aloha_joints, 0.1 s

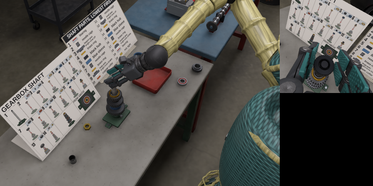R joints 117 26 80 120 63 60 77, 689 154 270, 66 40 -64, 52 -86 0, 43. Torso joints 501. Base. Camera 48 746 1223, 41 -49 -77, -77 -64 0
[2.044, 0.446, 1.401, 2.088, 1.103, 1.051, 1.343, 0.39, 0.501, 0.000, 0.000, 0.000]

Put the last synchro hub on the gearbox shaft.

[1.998, 0.443, 1.381, 2.106, 1.030, 1.052, 1.380, 0.25, 0.502, 0.000, 0.000, 0.000]
